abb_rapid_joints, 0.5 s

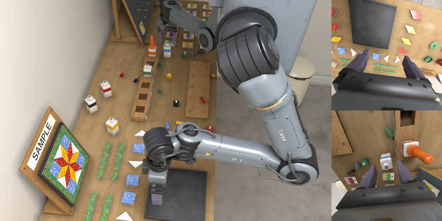R joints 4 4 50 83 20 -89 17, 293 -582 98, 0 0 -100, 100 5 0, 58. L joints -36 7 -1 136 28 -100 -23, 220 290 209, 0 0 -100, 0 100 0, 94. Torso joints 696. Base. Camera 146 804 1119, 7 -67 -74, -99 -11 0
T_ROB_R: MoveAbsJ [4.0,3.9,49.9,83.5,19.7,-88.9,17.4], vmax, fine, tool0;
T_ROB_R: g_MoveTo 57.7;
T_ROB_L: MoveAbsJ [-36.3,6.9,-1.1,135.8,28.1,-100.4,-22.7], vmax, fine, tool0;
T_ROB_L: g_MoveTo 94.0;
Set_torso [695.9];
Set_base [0.0,0.0,0.0];

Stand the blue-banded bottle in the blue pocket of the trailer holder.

T_ROB_R: MoveAbsJ [5.8,4.1,51.9,76.0,18.2,-82.8,16.6], vmax, fine, tool0;
Set_base [0.1,-0.1,0.0];
